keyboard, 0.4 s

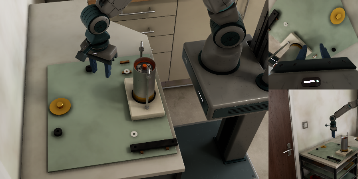R -112 868 818, 1 100 0, -90 1 43, 42. Base. Camera 1059, 0 76 65, 100 0 0

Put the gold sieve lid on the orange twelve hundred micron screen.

> a77 f54 s8
